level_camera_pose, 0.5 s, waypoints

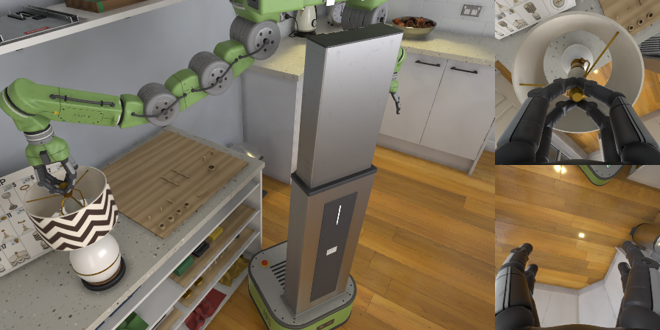R 619 790 1453, 0 100 0, -94 0 34, 126, tips 18 -74 147, 18 74 147, -18 74 147, -18 -74 147. L -506 586 688, 0 100 0, 94 0 35, 0, tips 19 4 146, 18 -7 146, -18 -6 146, -18 5 147. Base. Camera 1734, -2 61 79, 100 3 0
R655697613500600500406500534126t500500500i500500500m500500500r500500500 L373647422500600500594500535000t500500500i500500500m500500500r500500500 B500500500

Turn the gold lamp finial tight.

L373647422500600500571500430000t500488494i500519490m500519490r500480489
